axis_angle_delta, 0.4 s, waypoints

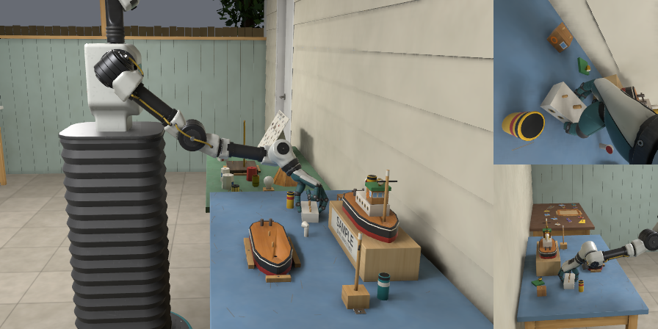R 657 -253 24, -4 -31 -95, 99 -15 1, 49, tips 15 13 124, 24 77 125, 6 78 125, -10 40 65, -21 39 58. Base. Camera 308 -1849 577, 8 97 -24, 100 -8 1

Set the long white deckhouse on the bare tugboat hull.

position: 0.1 0.0 1.4; gripper: 3.3; thumb: 0.2 3.6 -0.9; index: -0.2 -2.1 -0.4; middle: -0.1 -2.0 -0.5; ring: 0.0 0.0 -0.4; little: 0.1 0.0 -0.3
base: 0.0 0.0 0.0
